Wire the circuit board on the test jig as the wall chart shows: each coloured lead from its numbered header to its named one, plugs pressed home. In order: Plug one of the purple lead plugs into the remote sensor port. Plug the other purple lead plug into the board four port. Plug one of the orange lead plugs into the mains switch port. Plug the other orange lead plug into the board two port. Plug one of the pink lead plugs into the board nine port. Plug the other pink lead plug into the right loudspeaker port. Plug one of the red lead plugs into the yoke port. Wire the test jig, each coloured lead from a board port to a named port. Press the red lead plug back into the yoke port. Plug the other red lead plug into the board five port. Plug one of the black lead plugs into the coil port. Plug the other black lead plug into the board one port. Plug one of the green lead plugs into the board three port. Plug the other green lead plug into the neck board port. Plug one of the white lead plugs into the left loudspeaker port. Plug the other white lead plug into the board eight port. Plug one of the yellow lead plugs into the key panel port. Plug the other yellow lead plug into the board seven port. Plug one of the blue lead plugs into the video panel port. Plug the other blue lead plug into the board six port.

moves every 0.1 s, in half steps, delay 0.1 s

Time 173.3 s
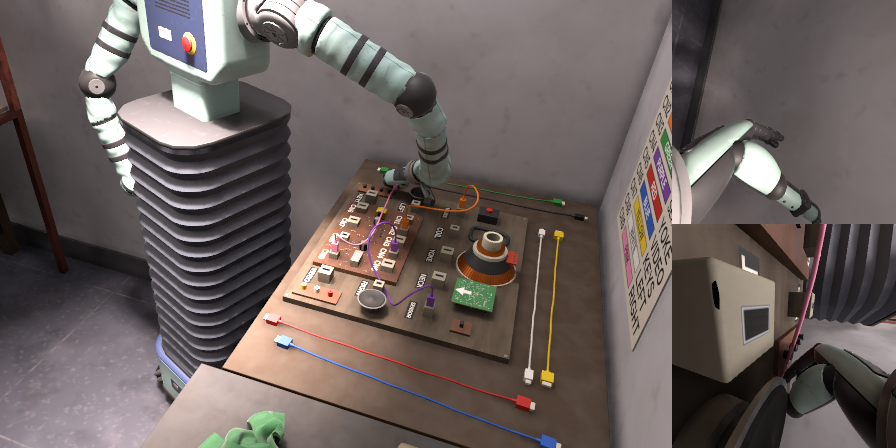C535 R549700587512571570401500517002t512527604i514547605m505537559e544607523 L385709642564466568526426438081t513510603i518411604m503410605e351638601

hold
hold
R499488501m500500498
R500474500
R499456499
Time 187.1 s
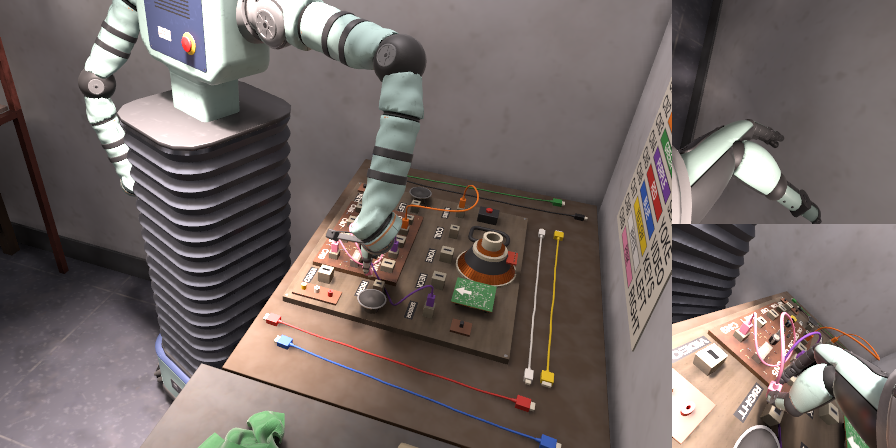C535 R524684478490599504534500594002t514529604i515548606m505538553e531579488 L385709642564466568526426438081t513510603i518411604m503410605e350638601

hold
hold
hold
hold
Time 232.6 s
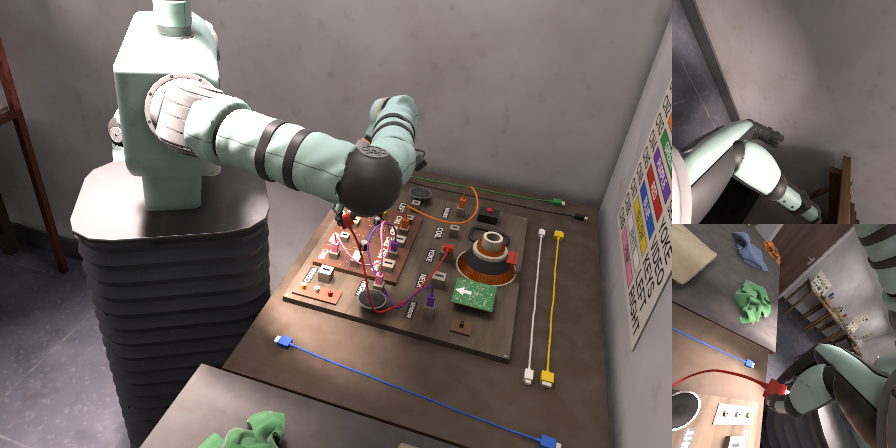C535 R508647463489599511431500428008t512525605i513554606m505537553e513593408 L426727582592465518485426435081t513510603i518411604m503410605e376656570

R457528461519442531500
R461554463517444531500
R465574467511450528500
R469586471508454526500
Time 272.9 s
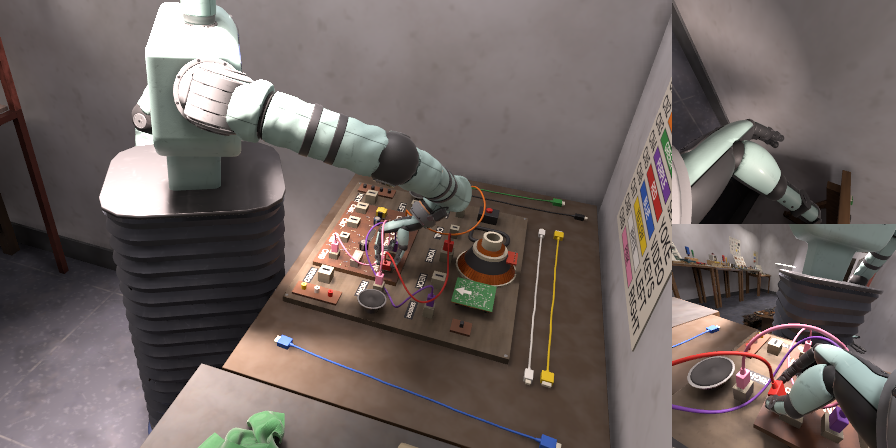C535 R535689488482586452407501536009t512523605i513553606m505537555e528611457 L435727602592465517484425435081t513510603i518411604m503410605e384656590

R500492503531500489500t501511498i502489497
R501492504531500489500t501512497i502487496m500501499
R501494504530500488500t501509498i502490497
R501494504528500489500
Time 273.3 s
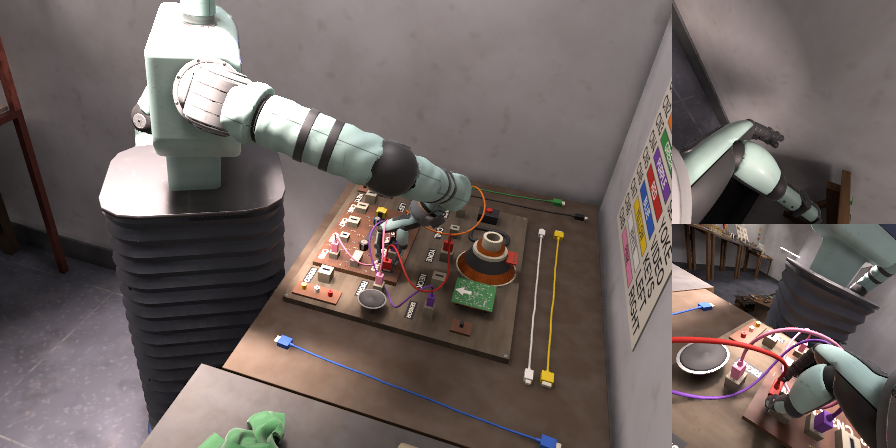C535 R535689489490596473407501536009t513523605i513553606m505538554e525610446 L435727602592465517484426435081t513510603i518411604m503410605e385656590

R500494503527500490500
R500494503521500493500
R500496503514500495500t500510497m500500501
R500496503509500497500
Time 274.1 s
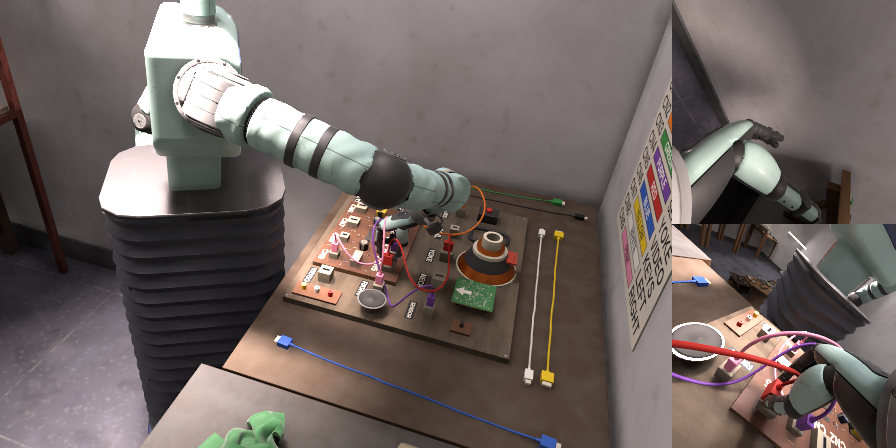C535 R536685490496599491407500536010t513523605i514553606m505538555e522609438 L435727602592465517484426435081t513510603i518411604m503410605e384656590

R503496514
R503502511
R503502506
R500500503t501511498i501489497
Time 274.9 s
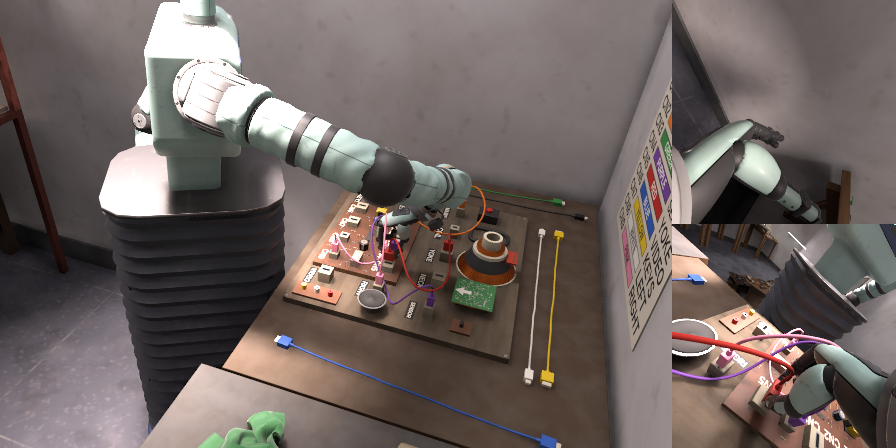C535 R537686493496599491407500536009t513523605i513552606m505538554e523610440 L435727602592465517484426435081t513510603i518411604m503410605e384656590

Rt501517495i502483494
hold
hold
hold
R501498504489498508500
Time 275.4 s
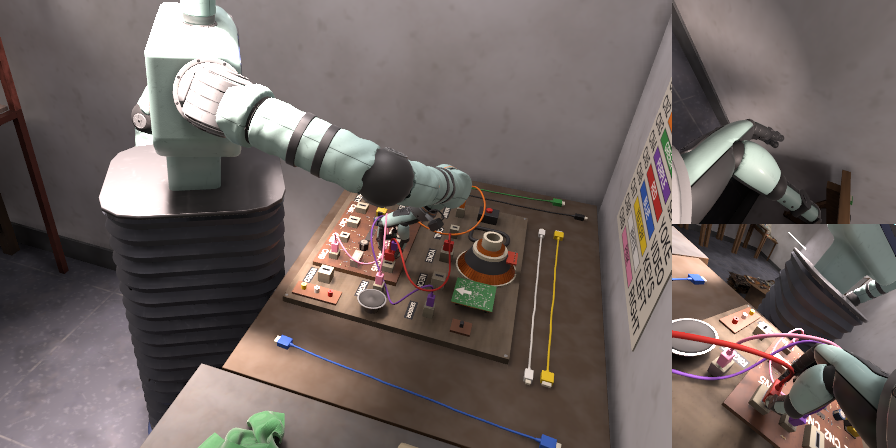C535 R537686493496599491407500536009t512523605i513552606m505538553e523610440 L435727602592465517484425435081t513510603i518411604m503410605e384656590

R501498507479494515500
R501500507483496511500
R501502504
R499504501
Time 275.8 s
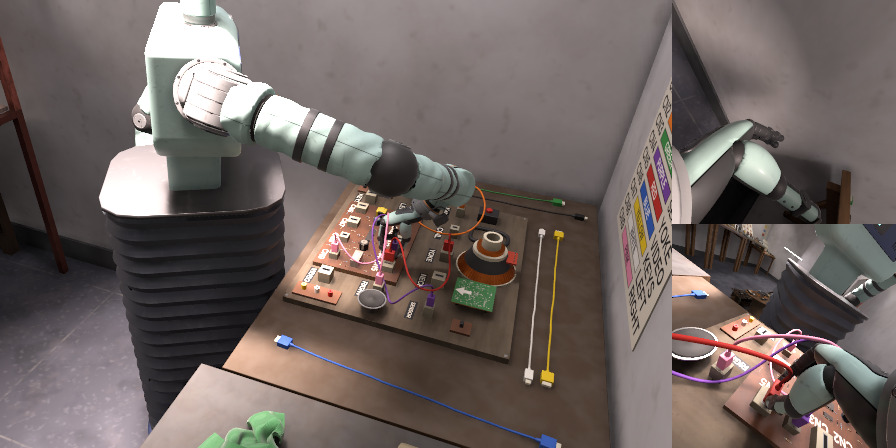C535 R537687494489597480406497534009t512523605i513552606m505538553e526610448 L435727602592466517484425435081t513510603i518411604m503410605e385656590

R497504500
R499502499
R499502499
hold
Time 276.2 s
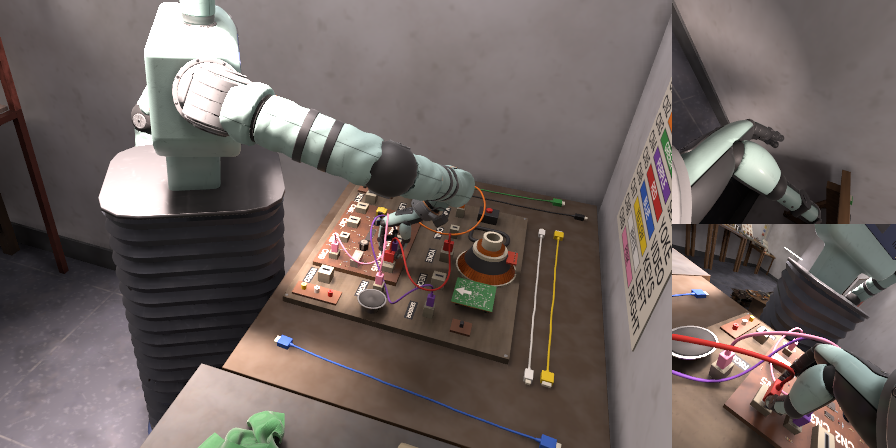C535 R537687493489597480406497534009t512523605i513552606m505538553e526611449 L435727602592465517484426435081t513510603i518411604m503410605e385656590

hold
Rt503525491i505476490
Rt504534484i507467482
R499502496504502501500t504535484
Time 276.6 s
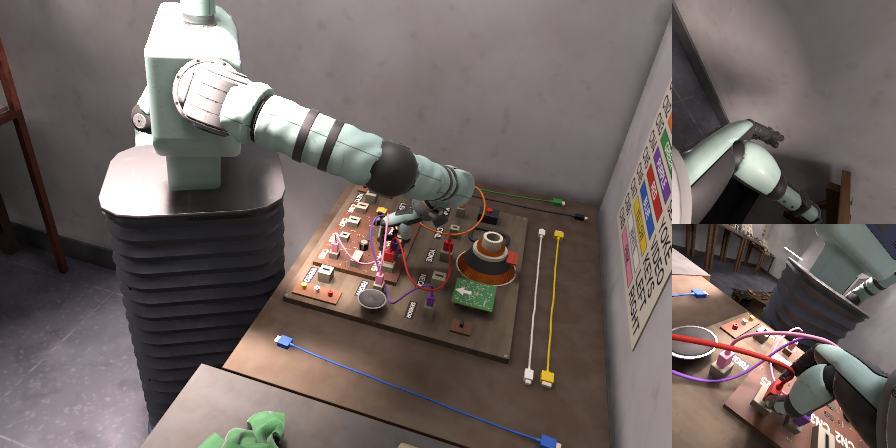C535 R537687493489597480406497534008t513524605i513552606m505538553e526611449 L435727602592465517484425435081t513510603i518411604m503410605e385656590

R499506496506502503500
R497508497500500500500t504534484
R497510500494500497500
R500512500494500503500
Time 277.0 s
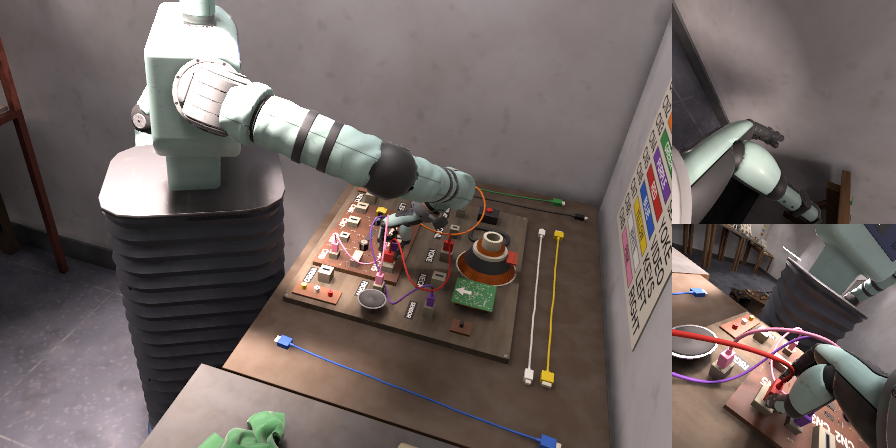C535 R537688493489597480406497535008t513524605i513552606m505538553e526611448 L434727602592465517484425435081t513510603i518411604m503410605e385656590

R504512499497500511500
R504512496504502513500
R503512494510502510500
R499514493507500502500
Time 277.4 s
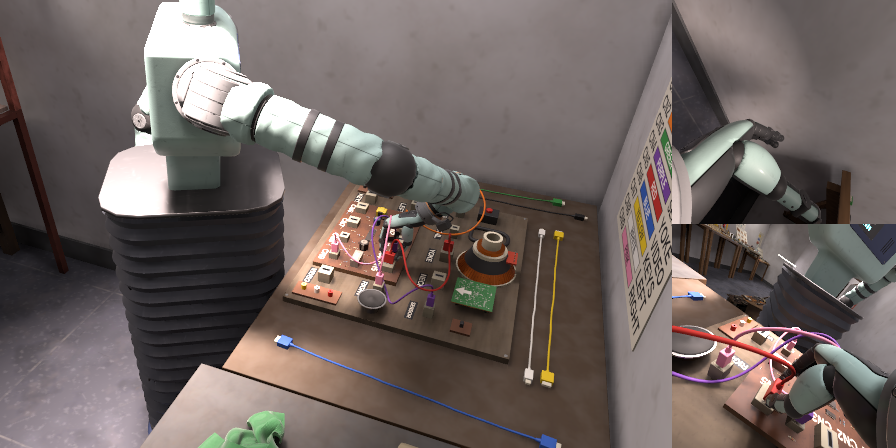C535 R537689493481597482407488536008t513525605i513552606m505538553e526613451 L435727602592465517484425435081t513510603i518411604m503410605e385656590

R496512496502500490500
R494512497496500487500
R494512500493498490500
R500512500494498500500
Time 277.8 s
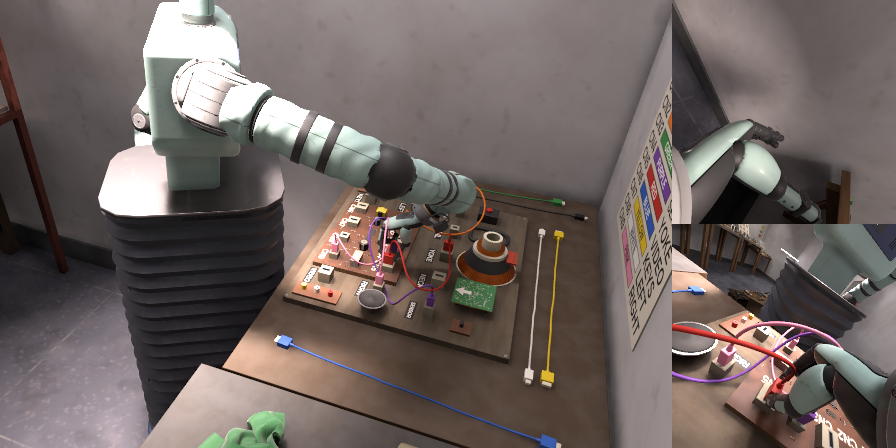C535 R537689493489597480407496536008t513524605i513552606m505538553e526612449 L434727602592465517484425435081t513510603i518411604m503410605e385656590

R501512499497498508500
R500512497500498506500
R499512496503500500500
R499512496504500499500
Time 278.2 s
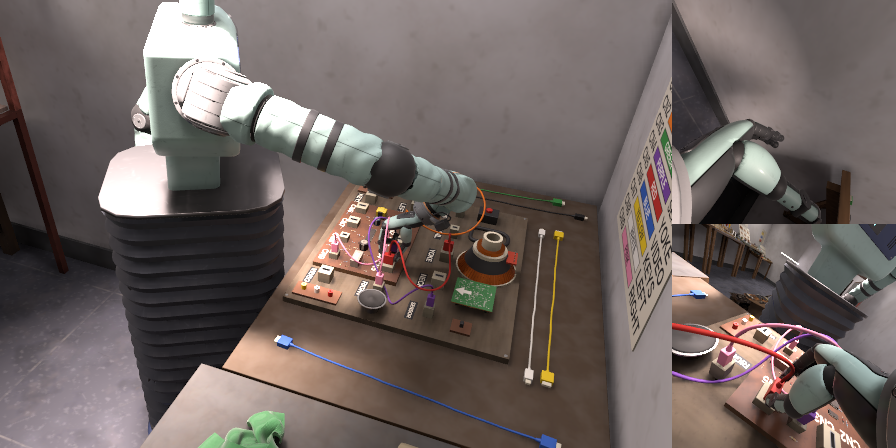C535 R537690493486597479406493535008t514525605i513552606m505538553e526612451 L434727602592465517484425435081t513510603i518411604m503410605e385656590

hold
R500512497500500500500
hold
Rt502526490i505473488
R500506497t500509497i501490497
R499502499t500499500i500501500
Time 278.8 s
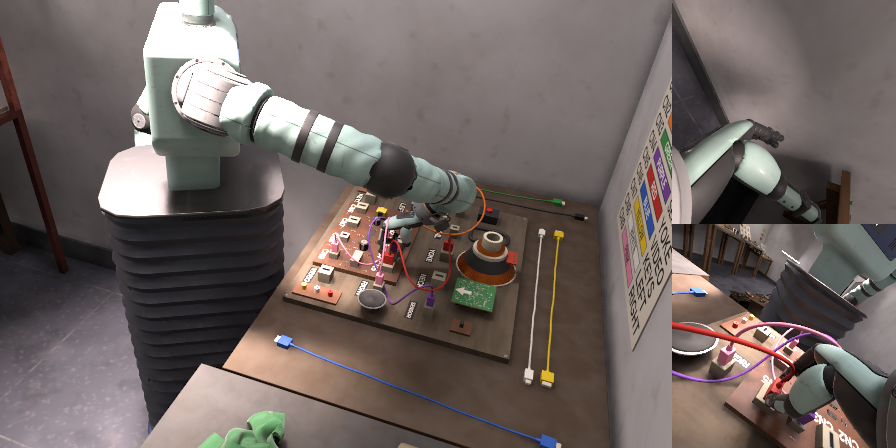C535 R537689493486597481406494535008t514524605i513553606m505538553e526612450 L434727602592465517484425435081t513510603i518411604m503410605e385656590

R500500500t500499500i500501500
R501494501t500499500i500501500
R504478504t500498500i500501500
R513456504t500495500i500505499m500500501
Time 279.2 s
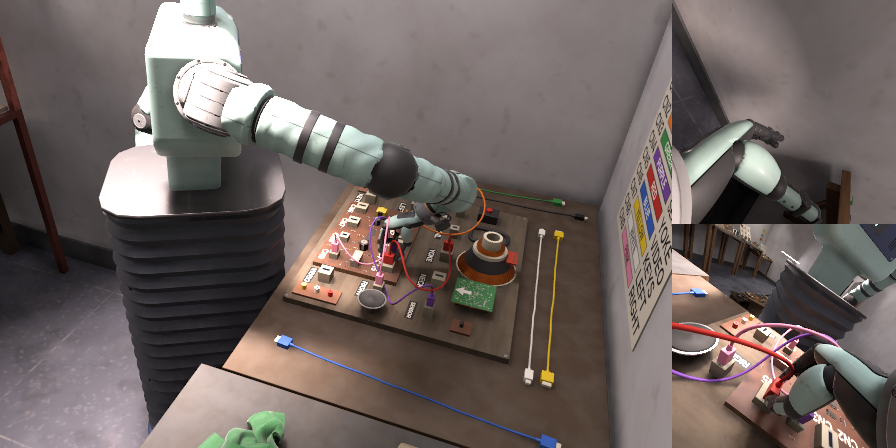C535 R538688494486597481406494535012t513522605i512556606m505538553e526611450 L435727602592465517484425435081t513510603i518411604m503410605e384656590

R535428505t499497500m500501503
R555404502i500503499m500498506
R555386497i500500499m500499506
R541378491i500499500m500499506
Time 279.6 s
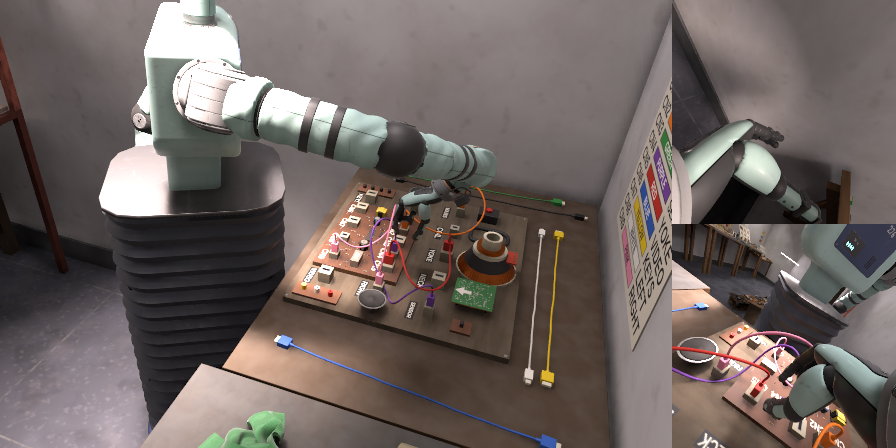C535 R548668494486597481406494535016t513519605i513560605m505536558e529599452 L435727602592465517484425435081t513510603i518411604m503410605e384656590

R506380486t500501500
R472394485
R458434488i500499500
R459476490
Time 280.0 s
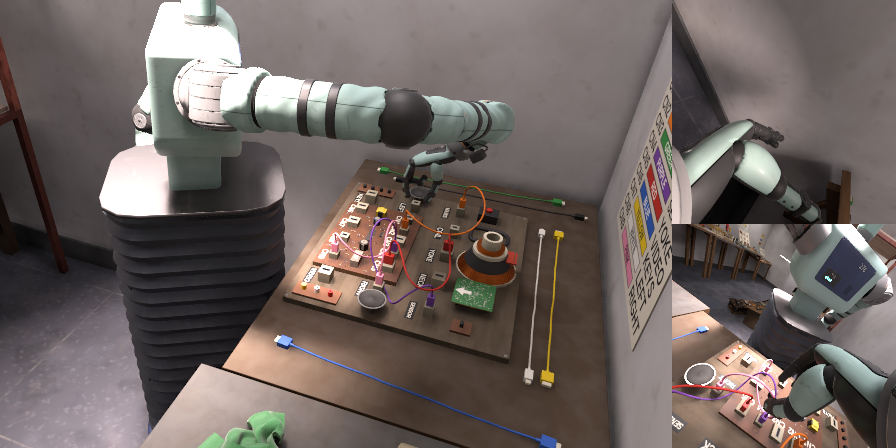C535 R545647491487597481406494535015t513520605i513559605m505536562e527586445 L435727602592465517484426435081t513510603i518411604m503410605e385656590

R477494494
R493498498
hold
hold
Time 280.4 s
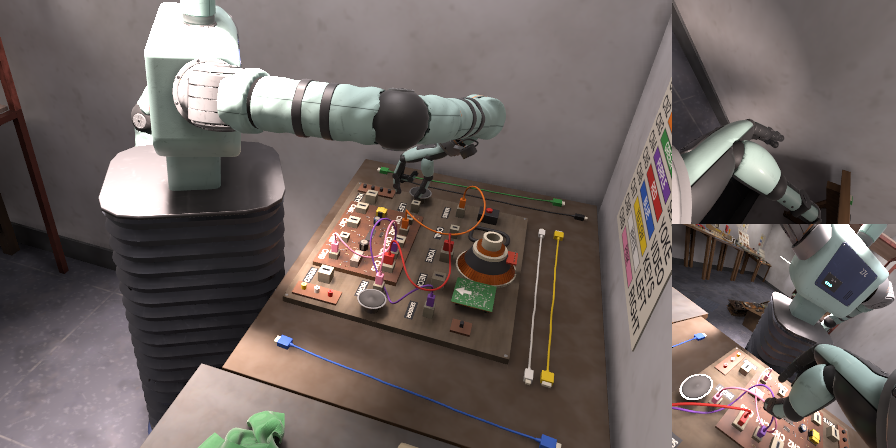C535 R543647491486597481406494535015t513520605i513559605m505536562e526586442 L435727602592465517484425435081t513510603i518411604m503410605e384656590

hold
hold
R499498499
R497498497
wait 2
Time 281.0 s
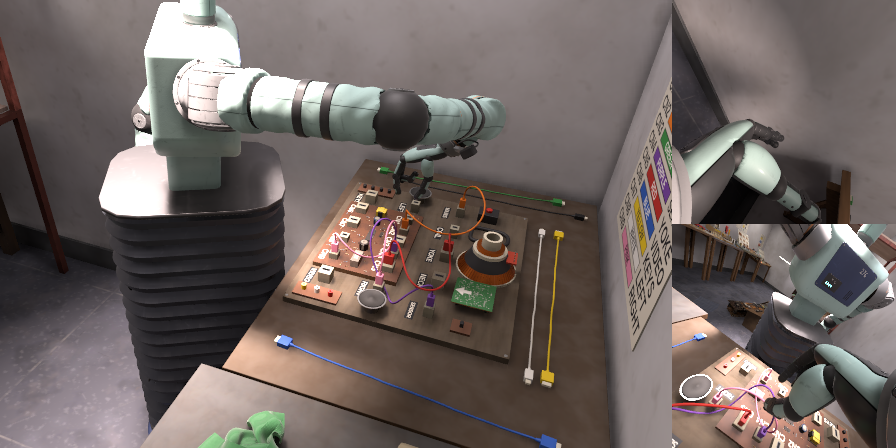C535 R542647490486597481406494535015t513520605i513559605m505536562e526586442 L435727602592465517484425435081t513510603i518411604m503410605e384656590

hold
B501501503
B502502513
B504505526
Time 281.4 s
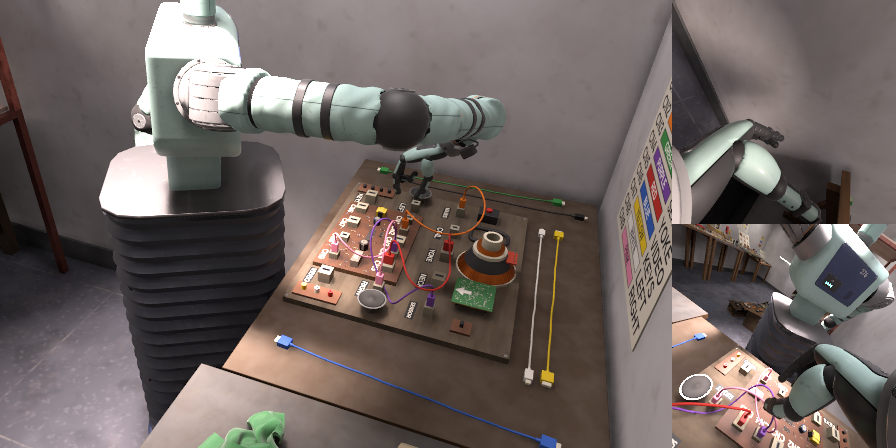C535 R543647492486597481406494533015t513520605i513559605m505536562e528586444 L434727602592465518485426435081t513510603i518411604m503410605e384656590

B507508540
B509510552
B510512561
B511513567
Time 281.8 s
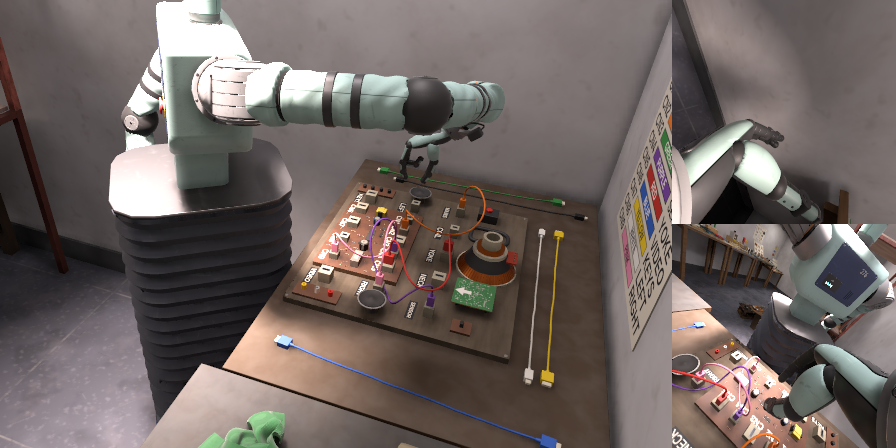C535 R550647514489597479402493519015t513520605i513559605m505536562e542586464 L425727606588465532495426433081t513510603i518411604m503410605e377656586

B512514571
B512514572
B511514569
B510513564
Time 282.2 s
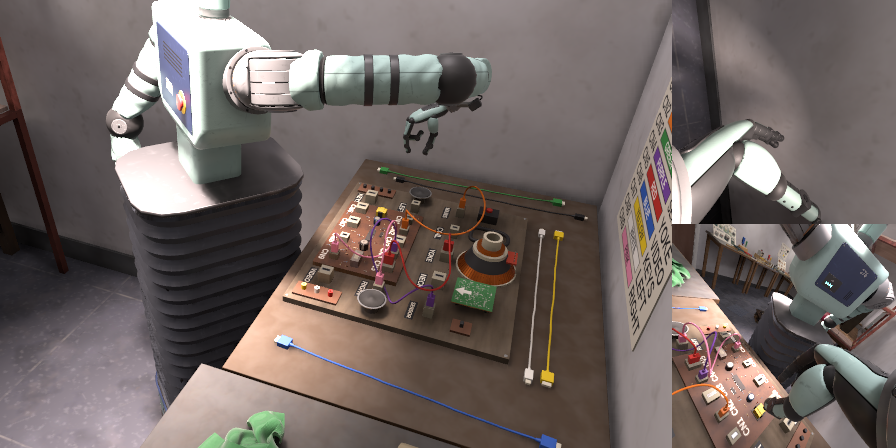C535 R553647547494597477400493497015t513520605i513559605m505536562e556586496 L411727610579466550509425434081t513510603i518411604m503410605e369656580

B509511556
B508508545
R499498496 B506506533
B503504519
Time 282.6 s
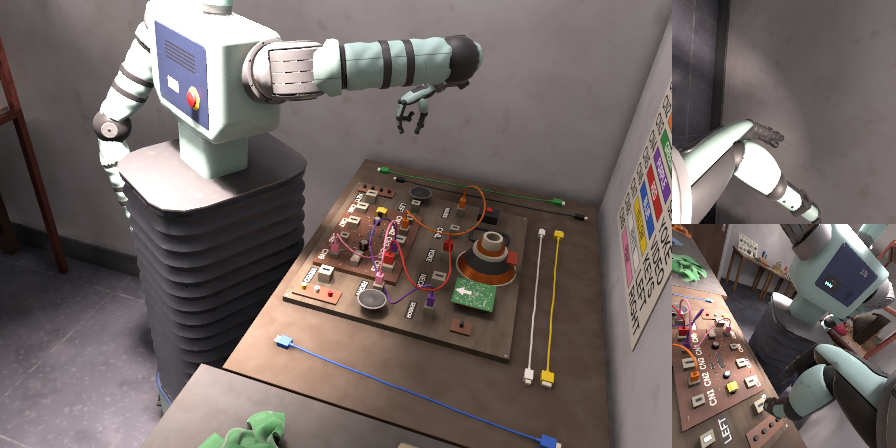C535 R551647569498597476402494483015t513520605i513559605m505536562e562586518 L402727610571466561519425436081t513510603i518411604m503410605e364656574

hold
hold
hold
hold
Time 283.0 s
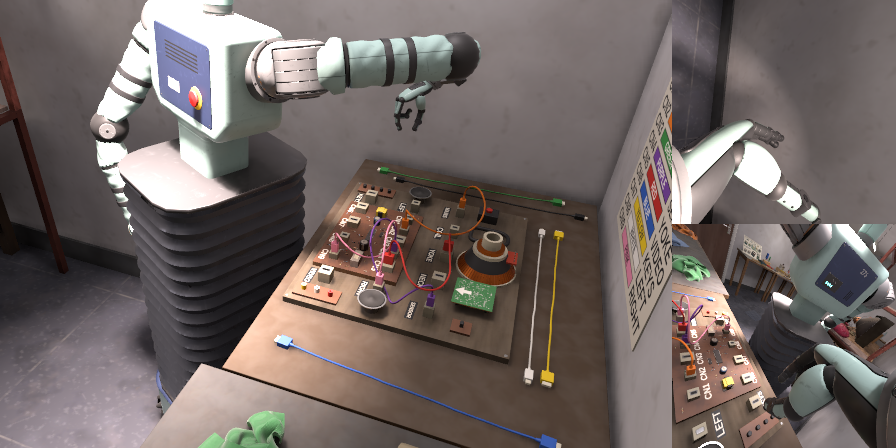C535 R551647570498597476402494481015t513520605i513559605m505536562e562586520 L401727610570465562519426436081t513510603i518411604m503410605e364656574

hold
hold
hold
R499496499 L499502499
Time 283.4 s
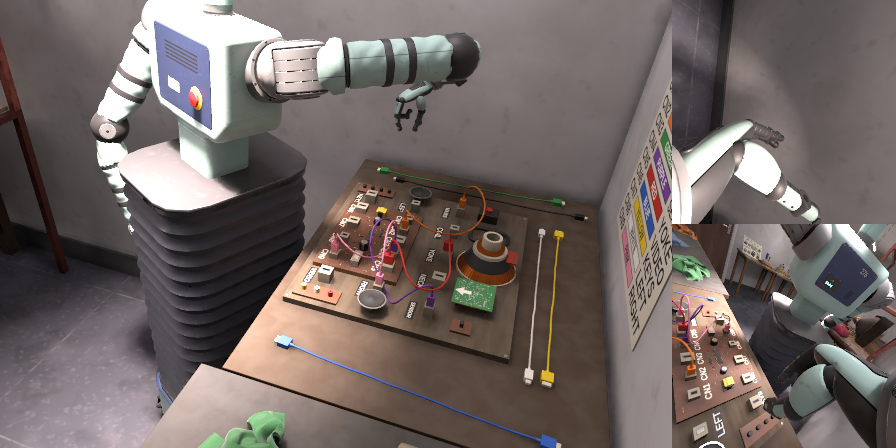C535 R551647570498597476402493482015t513520605i513559605m505536562e562586520 L401727610571465562519425436081t513510603i518411604m503410605e364656574

Re501504499 L499506499e501508501
R499496499e503506497 L499510499e497512500
Re504508496 L499516499e499518501
Re504510496 L500520500e501520501
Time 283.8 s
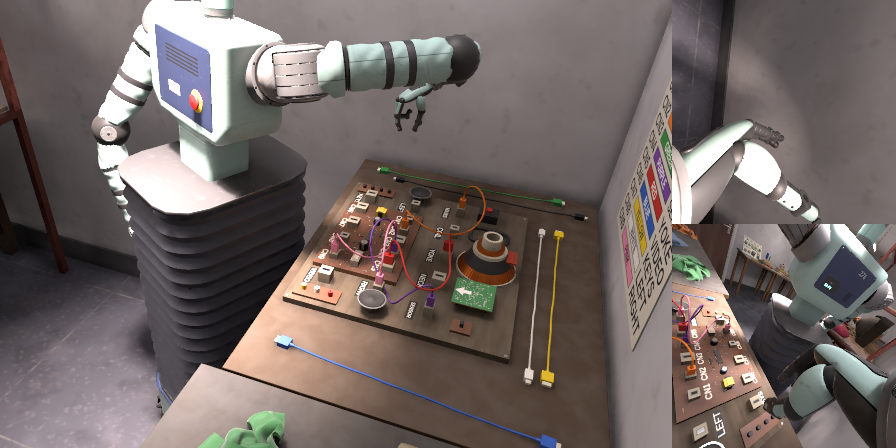C535 R551647570498597476402494481015t513520605i513559605m505536562e562587519 L401730610571465562519425436081t513510603i518411604m503410605e365659574

R499494499e506512494 L499522501e501524501
Re506514494 L499526499e503528503
Re506516494 L499530499e504532504
Re507518496 L500534500e504534504
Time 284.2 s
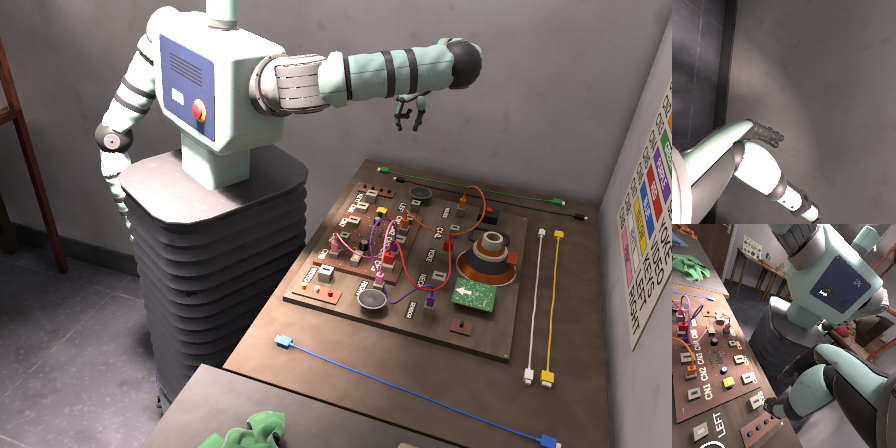C535 R551647570498597476402494482015t513520605i513559605m505536562e563589518 L401736610571466562519425436081t513510603i518411604m503410605e365663575

Re507522496 L500536500e504536504
Re507522496 L499536499e504538504
Re507522496 L499538499e507538504
Re507524496 L499540499499500501500e508540506
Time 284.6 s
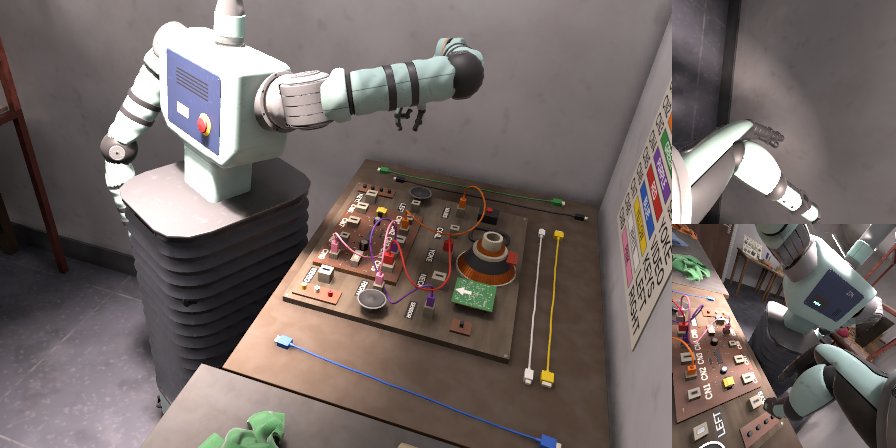C535 R551647570498597476402494482015t513520605i513559605m505536562e565595517 L401746610571466562520425436081t513510603i518411604m503410605e367674576

Re509524497 L499542499e511542506
Re509524497 L497540500e513544507
Re507524499 L497540500e513542507
Re507524499 L500538500e514542506
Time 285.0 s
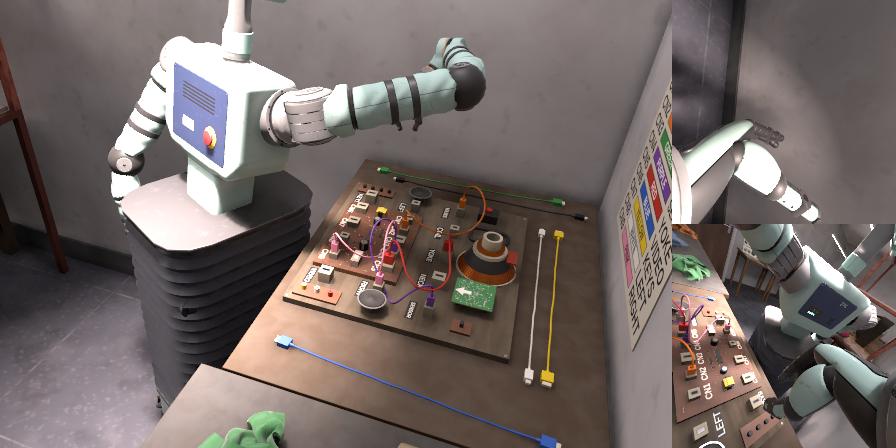C535 R551647570498597477402494482015t513520605i513559605m505536562e567601516 L401755610571466562520425437081t513510603i518411604m503410605e370683577

Re507524499 L500538500e513540504
Re508526500 L500536500e508538506
Re508528500 L499532499e503536506
Re507528502 L500528500e499534504
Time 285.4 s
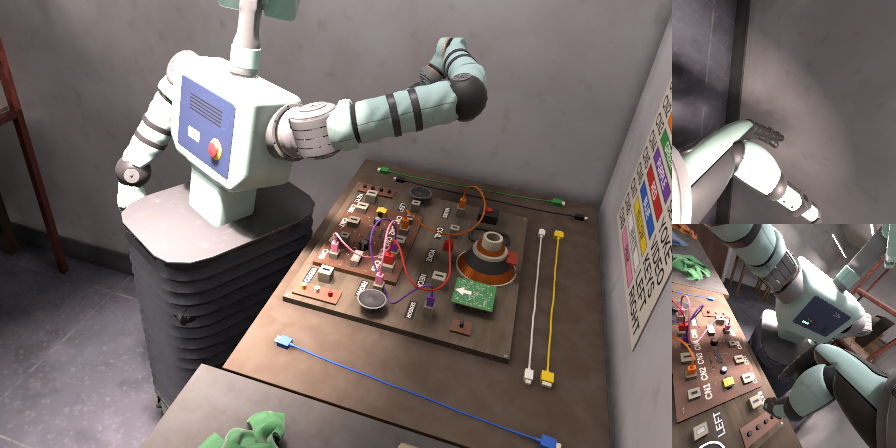C535 R551647570498597477402494482015t513520605i513559605m505536562e569606516 L401764610571467562520425437081t513510603i518411604m503410605e372692579

R497498500e508528503 L500526500501500499500e496530504
Re506524503 L497522500e500526503
Re506518503 L499518501e503520503
R497498497 L500512500e506516503
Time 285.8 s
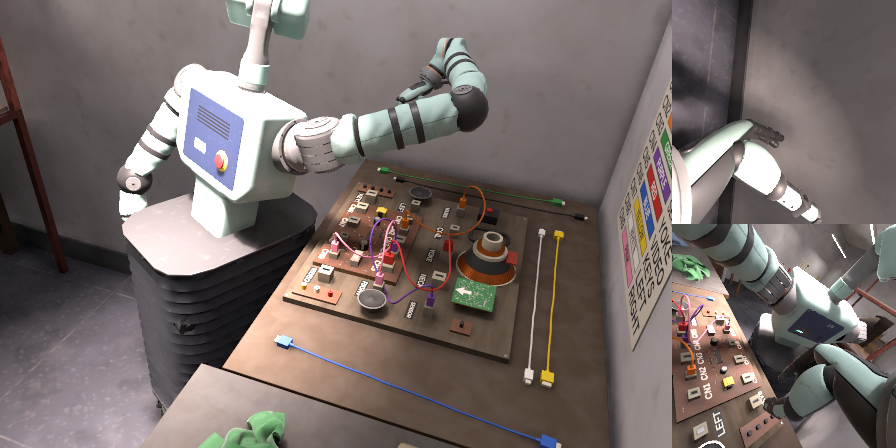C535 R551646570498597477402494482015t513520605i513559605m505536562e570611516 L401769610571466562520425436081t513510603i518411604m503410605e371697579

R497502497 L499510499e506512503
Le503508503
L500502500
hold
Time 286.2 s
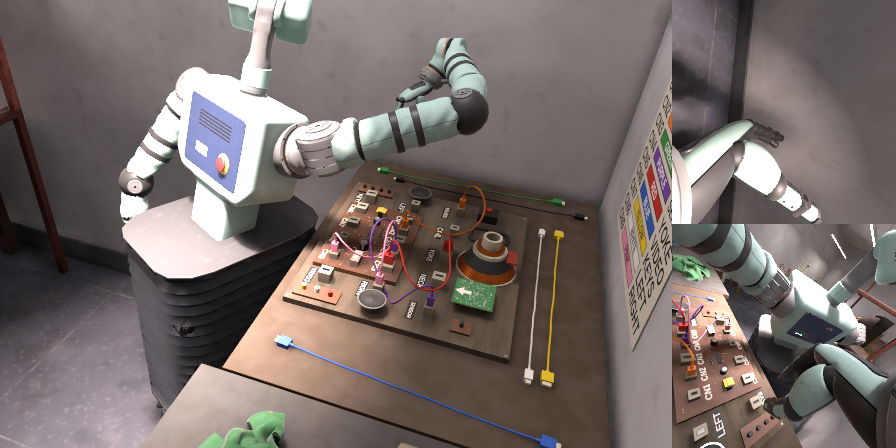C535 R551647570498597476402494482015t513520605i513559605m505536562e571612516 L401771610571466562520425436081t513510603i518411604m503410605e372699580

hold
R509490497503506500500 L499498499
R525480498507514502500
R552478494514528500500
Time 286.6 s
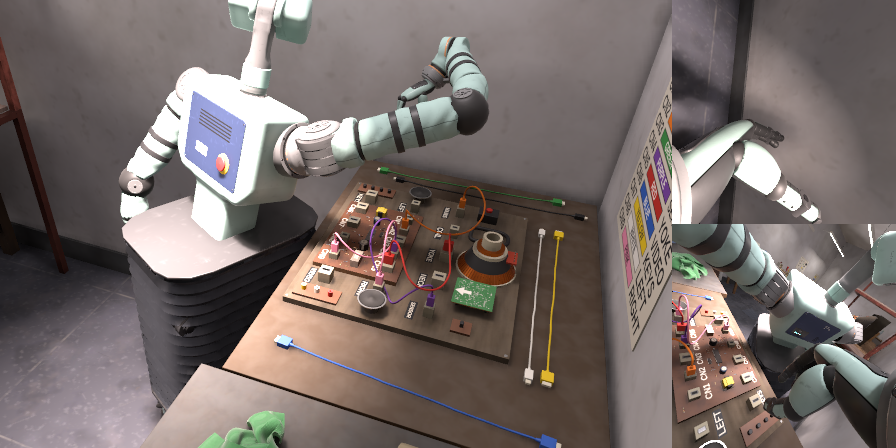C535 R554645570496598479401494487015t513520605i513559605m505536562e570612514 L401771610571466562520425436081t513510603i518411604m503410605e372699580

R579480490520542500500
R594486487523550497500
R601492486523552495500
R602496487524552490500
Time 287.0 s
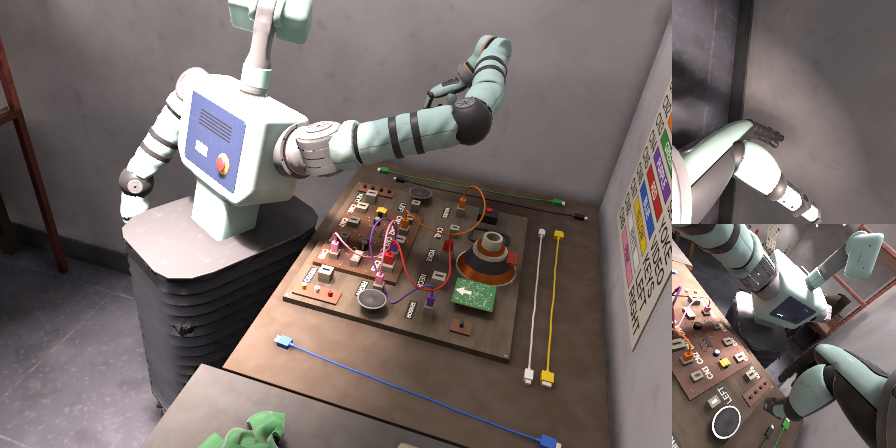C535 R574642568493600497403494521015t513520605i513559605m505536562e570614504 L401770610571466562520426436081t513510603i518411604m503410605e372699580

R601500489523550489500
R599504490521550488500
R601508491521552485500
R601510491519552482500
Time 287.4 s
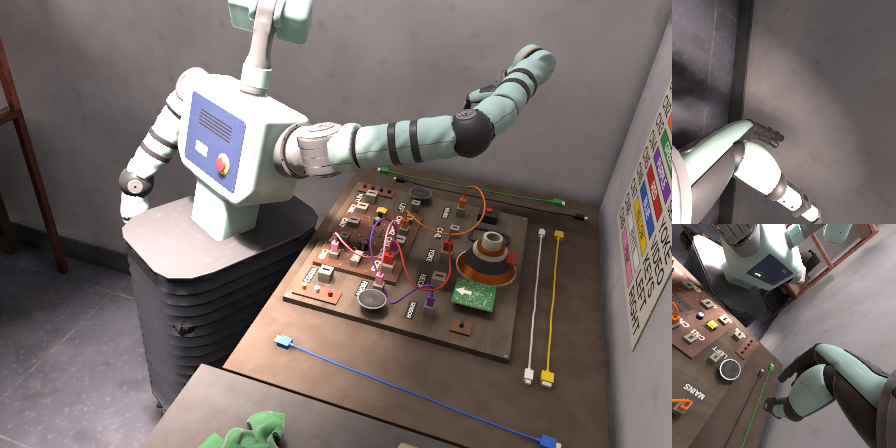C535 R597643566504599514417495556015t513520605i513559605m505536562e569617497 L401771610571466562520425436081t513510603i518411604m503410605e372699580

R599512490517552480500
R598516491516550479500
R599520493514550478500
R598524494512552478500
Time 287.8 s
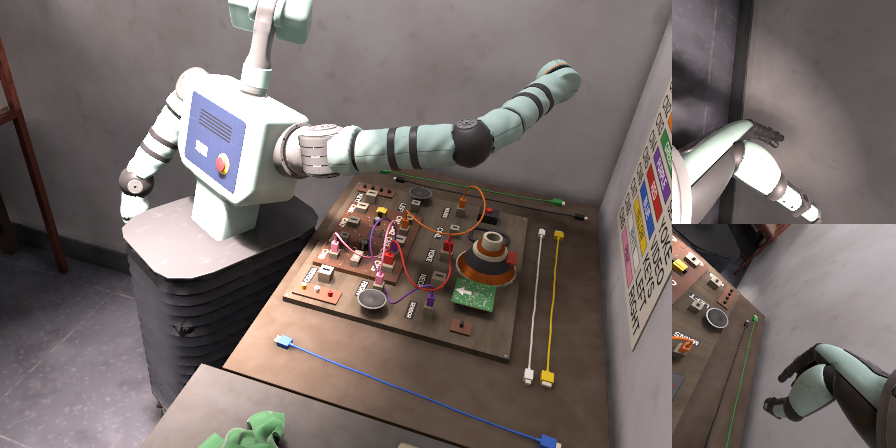C535 R620647564525595520444497583015t513520605i513559605m505536562e569620494 L401771610571466562520426436081t513510603i518411604m503410605e372699580

R595530494510552476500
R593534496509550475500
R593538496506550475500
R591546498502550473500
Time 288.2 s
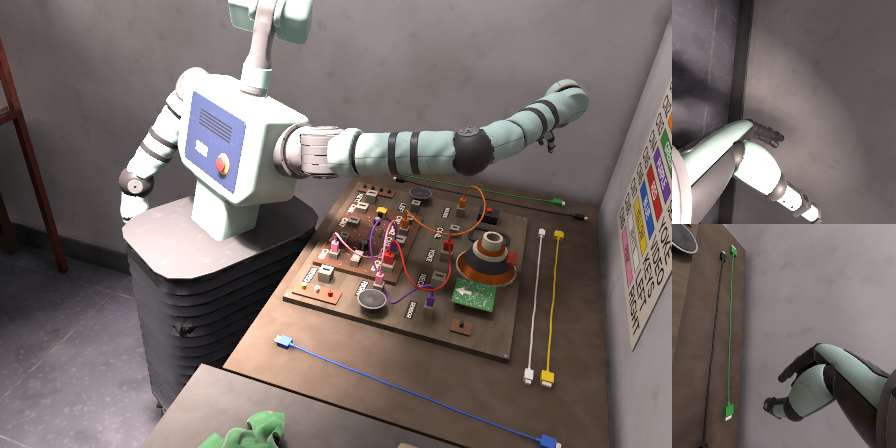C535 R642655562547588512479498598015t513520605i513559605m505536562e570625494 L401770610571466562520426436081t513510603i518411604m503410605e372699580

R588556498500550475500
R583566500500548475500e515526533
R576576501498546475500e515528541
R562586501495542477500
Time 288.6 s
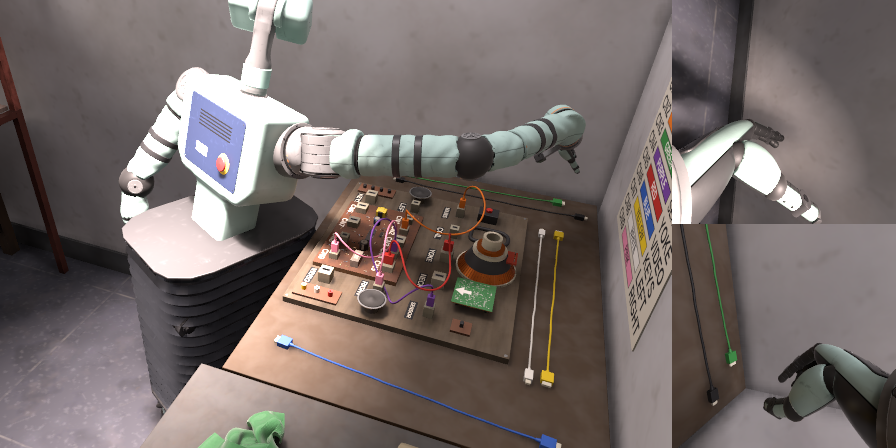C535 R662670560562578491515500599015t513520605i513559605m505536562e573631501 L401771610571466562520425436081t513510603i518411604m503410605e372699580

R549594502495534480500
R530582505496522487500
R511566503497514491500
R501542501
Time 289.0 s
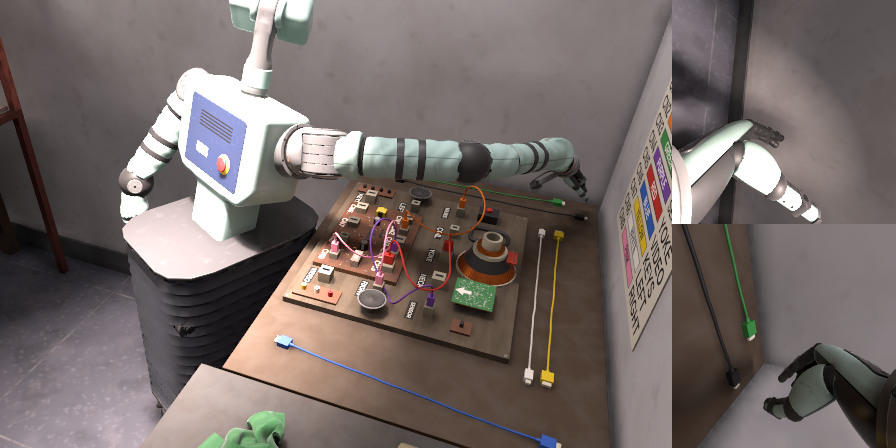C535 R670688560566572476534500594015t513520605i513559605m505536562e575639510 L401771610571466562520425436081t513510603i518411604m503410605e372699580

R499520501
hold
R497498503
hold
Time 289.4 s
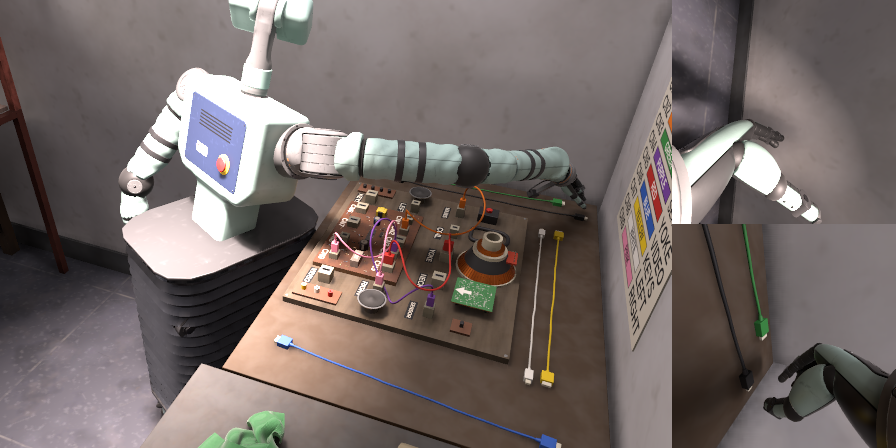C535 R670691560566571476534500594015t513520605i513559605m505536562e575641511 L401771610571466562520425436081t513510603i518411604m503410605e372699580

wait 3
R496494501
R494494503
hold
hold
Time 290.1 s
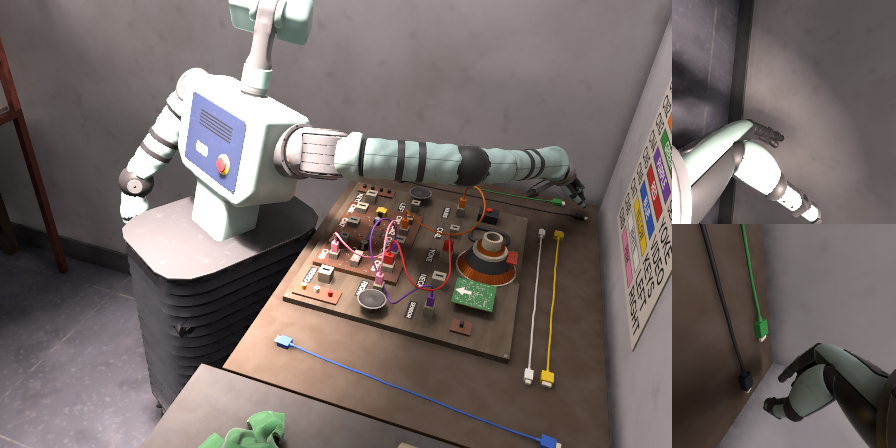C535 R670691561566571476534500594015t513520605i513559605m505536562e575640511 L401771610571466562520425436081t513510603i518411604m503410605e372699580

R499520504500506500500
R500546506500508500500
R500550503499506499500
R497540500
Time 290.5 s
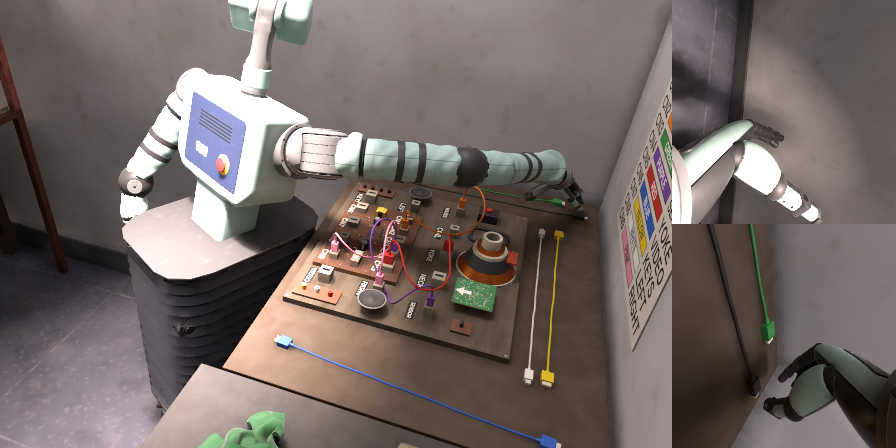C535 R670698561565571473538500593015t513520605i513559605m505536562e575645514 L401771610571466562520425436081t513510603i518411604m503410605e372699580

R497524500
R497510500
R497502500
hold
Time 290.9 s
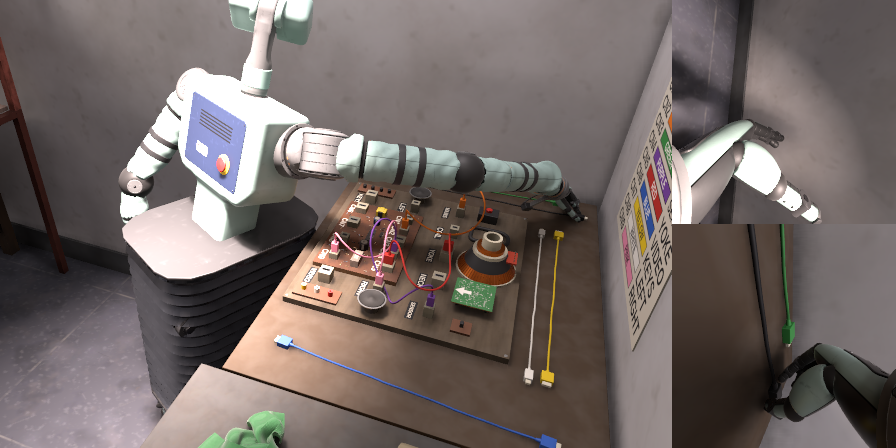C535 R671702561566570473538500592015t512520604i512559605m505536562e575648516 L401771610571466562520425436081t513510603i518411604m503410605e372699580

hold
Rt501505500i500495500
hold
Rt501506500
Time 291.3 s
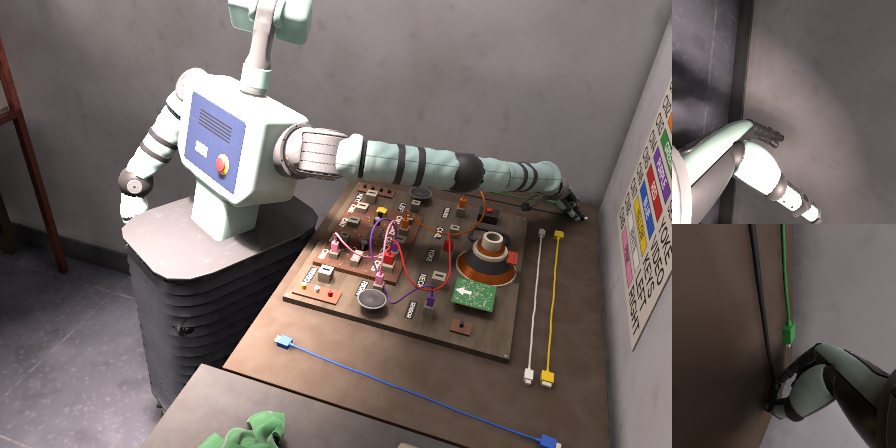C535 R671702562566570473538500592012t512523605i512558606m505536562e575648516 L401771610571466562520425436081t513510603i518411604m503410605e372699580

Rt501505500i501493500
R497502497t501505500
Rt501505500i501492500
Rt501505500i502490499
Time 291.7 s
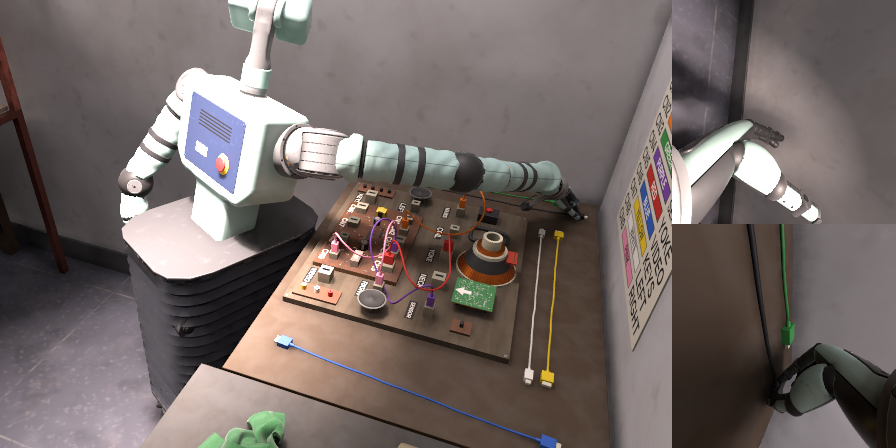C535 R671702562566570473538500592006t512528605i512556607m505536562e575648516 L401771610571466562520425436081t513510603i518411604m503410605e372699580

Rt501505500i502489499
Rt501501499
Rt501506498i502488497
Rt502511496i503483494m500500498
